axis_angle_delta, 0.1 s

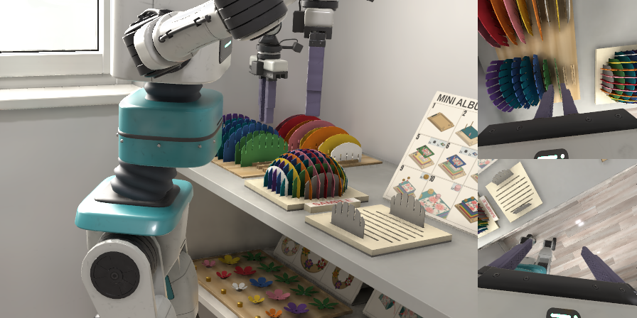R 329 -200 325, 0 0 -100, 0 -100 0, 128. L 200 550 141, 1 0 -100, 57 -82 0, 18. Base. Camera 334 -1607 573, -9 96 -25, 99 11 4

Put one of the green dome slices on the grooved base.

right position: 0.0 0.0 0.0
left position: 0.0 0.0 -0.5
base: 0.0 0.0 0.0
